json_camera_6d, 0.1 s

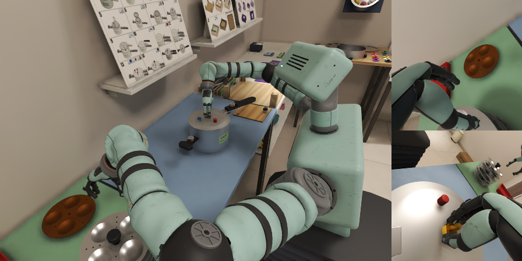R 59 -75 1048, 6 83 56, -26 55 -79, 15, tips 12 24 105, 21 52 106, 6 52 105. L -235 169 609, 5 83 56, 99 1 -10, 59, tips 12 -4 104, 18 -75 105, 3 -76 105. Base. Camera 685, -5 -83 -56
{"right": {"position": [0.059, -0.075, 1.048], "rotation": [0.963, 0.097, -0.251, -0.261, 0.554, -0.790], "gripper": 0.015, "thumb": [0.012, 0.024, 0.105], "index": [0.021, 0.052, 0.106], "middle": [0.006, 0.052, 0.105]}, "left": {"position": [-0.235, 0.169, 0.609], "rotation": [0.090, -0.563, 0.822, 0.994, 0.006, -0.105], "gripper": 0.059, "thumb": [0.012, -0.004, 0.104], "index": [0.018, -0.075, 0.105], "middle": [0.003, -0.076, 0.105]}, "base": [0.000, 0.000, 0.000]}

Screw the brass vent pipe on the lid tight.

{"right": {"position": [0.060, -0.075, 1.049], "rotation": [0.962, 0.101, -0.252, -0.266, 0.550, -0.792], "gripper": 0.000, "thumb": [0.018, 0.037, 0.101], "index": [0.019, 0.041, 0.103], "middle": [0.005, 0.047, 0.103]}, "left": {"position": [-0.236, 0.169, 0.609], "rotation": [0.090, -0.562, 0.822, 0.994, 0.006, -0.105], "gripper": 0.059, "thumb": [0.012, -0.003, 0.104], "index": [0.018, -0.076, 0.105], "middle": [0.003, -0.076, 0.105]}, "base": [0.000, 0.000, 0.000]}
